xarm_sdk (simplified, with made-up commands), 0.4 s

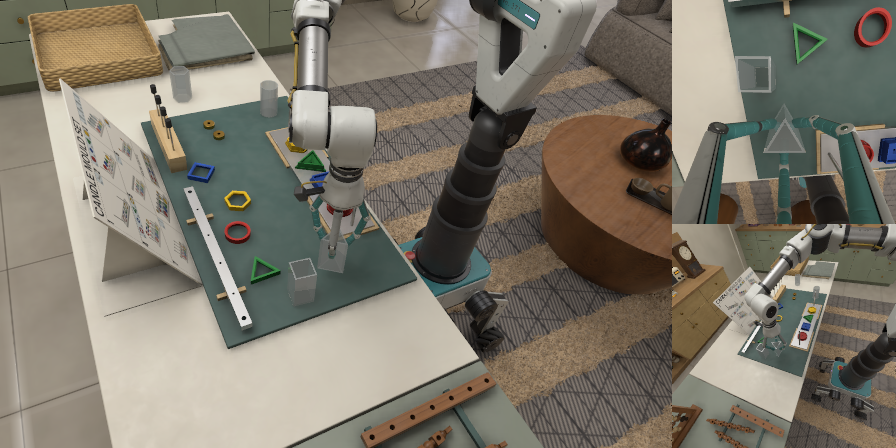R 525 159 874, 1 0 -100, -58 -81 0, 26, tips 0 -18 199, 17 10 199, -18 11 199. Base. Camera 893 729 1664, -37 -58 -73, -89 44 10
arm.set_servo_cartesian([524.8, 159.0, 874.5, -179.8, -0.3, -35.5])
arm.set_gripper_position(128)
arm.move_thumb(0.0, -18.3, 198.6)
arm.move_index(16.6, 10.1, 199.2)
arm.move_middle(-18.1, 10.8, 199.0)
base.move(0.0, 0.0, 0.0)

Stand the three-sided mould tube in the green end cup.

arm.set_servo_cartesian([499.4, 77.2, 935.4, -180.3, 0.1, -33.8])
arm.set_gripper_position(58)
arm.move_thumb(0.0, -3.6, 193.9)
arm.move_index(-3.2, -2.0, 191.3)
arm.move_middle(1.9, -1.3, 191.0)
base.move(0.1, 0.0, 0.0)
